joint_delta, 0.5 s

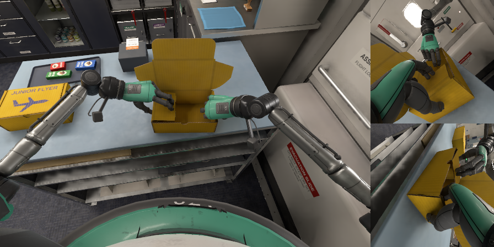R joints 18 35 -40 104 53 -48 -72, 465 -69 34, 59 1 -81, -8 100 -4, 4, tips 13 36 123, 23 55 124, 5 55 123, -10 43 54, -22 42 51. L joints 18 38 -26 90 101 -64 -83, 444 117 69, 16 -43 -89, -3 90 -44, 65, tips 15 -7 125, 24 -89 126, 6 -86 126, -10 -40 66, -22 -39 59. Torso joints 363. Base. Head 4 56. Camera 78 5 557, 54 4 -84, 7 -100 0

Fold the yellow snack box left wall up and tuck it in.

R498494492471513512478496t505526488i499491496m500492496r500500501l500500500 L472531472591359603549477t501492500i499505500m500505499r500499497l501499498 B500500500
